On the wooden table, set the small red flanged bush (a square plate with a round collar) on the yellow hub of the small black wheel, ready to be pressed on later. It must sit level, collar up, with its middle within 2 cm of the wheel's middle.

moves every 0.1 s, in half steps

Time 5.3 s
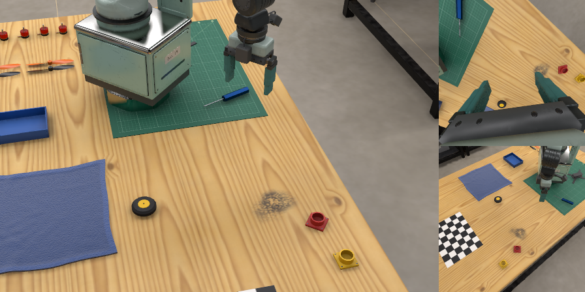C539 R525699552500600500587500450094e479588594

R500500500500500500497
R505502493498498501500
R514506481496492500494
R529518461493484499500
R545530441488474500497
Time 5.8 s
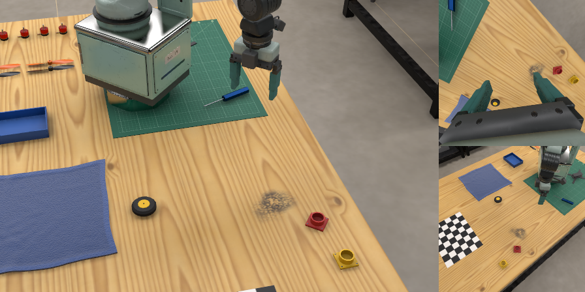C539 R529702546500600496590499457085e482591592

R555544426484468500500
R559552421482466501497
R560558423479464500500
R560562423479462500497
R558562424481464499500
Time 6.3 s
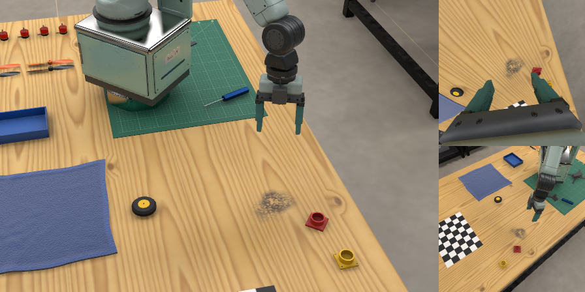C539 R544716526503598481599495488079e494607582

R557564425481464499497
R558568427479464500500
R556570428479464500497
R557572429481464499500
R553568431481466499497
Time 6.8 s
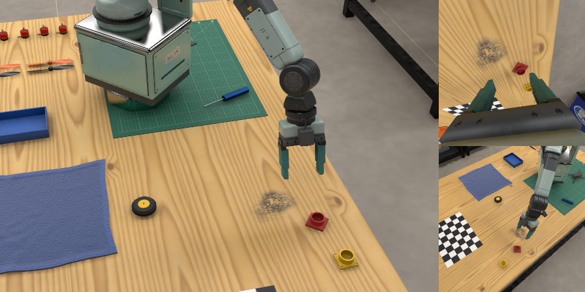C539 R558734507510594467598496520070e502629572

R550564438484468500500
R542556449486472499500
R530542460487478498500
R522528474490486499500
R513516486496492500500
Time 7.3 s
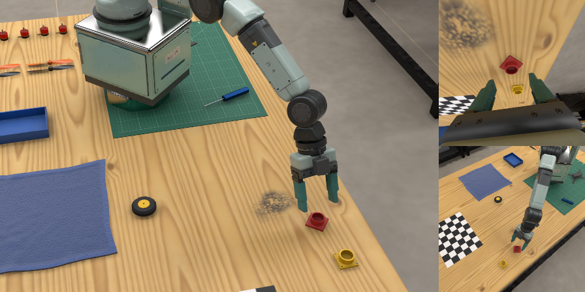C539 R566745496517590460592500539070e505649567

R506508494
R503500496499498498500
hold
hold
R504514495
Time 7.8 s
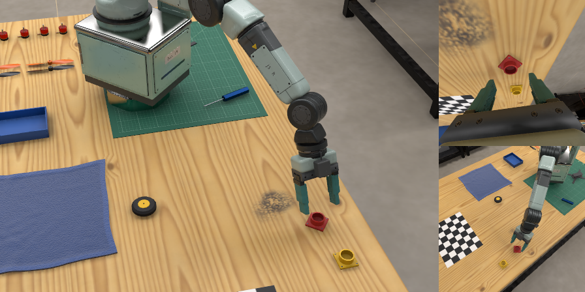C539 R567746495518590460591500541070e505651566

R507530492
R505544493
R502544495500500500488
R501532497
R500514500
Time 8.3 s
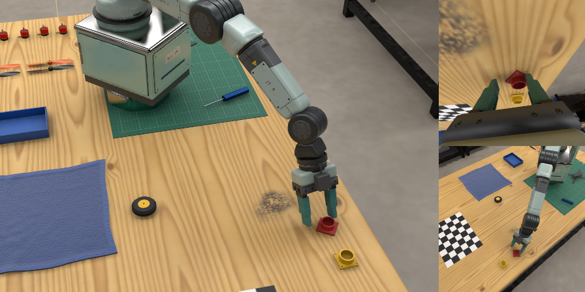C539 R568755494518590460591500541058e505661566

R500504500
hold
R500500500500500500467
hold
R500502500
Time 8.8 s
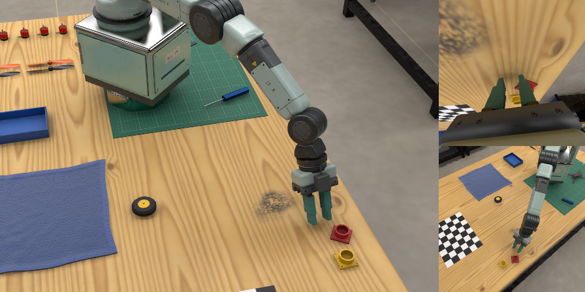C539 R568755494518590460591500541025e505662566

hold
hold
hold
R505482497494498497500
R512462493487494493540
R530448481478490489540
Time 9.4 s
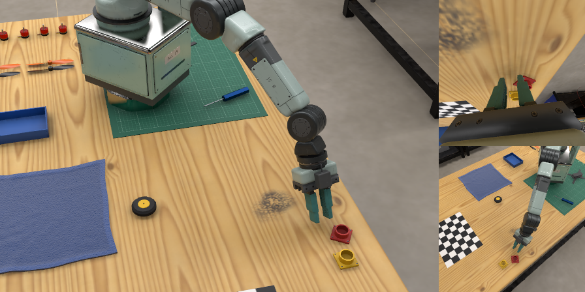C539 R569752493521588457591499542025e506658567

R545448470474488487540
R551466469476490486531
R547486474481492490500
R530502483488496495500
R514502492494498497500
